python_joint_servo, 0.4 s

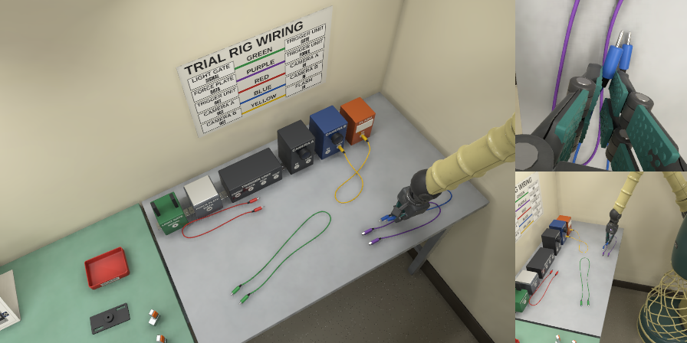R joints 143 7 7 124 -40 -17 -33, 634 -201 60, 12 -1 -99, 95 -30 12, 11. Torso joints 580. Base. Camera 360 460 1264, 49 -26 -83, -57 -82 -7
arm.servo_j([2.500, 0.121, 0.129, 2.158, -0.701, -0.294, -0.580])
arm.gripper.move(0.011)
torso.move(0.580)
base.move(0.000, 0.000, 0.000)

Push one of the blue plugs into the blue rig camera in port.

arm.servo_j([2.484, 0.122, 0.153, 2.019, -0.539, -0.429, -0.445])
arm.gripper.move(0.000)
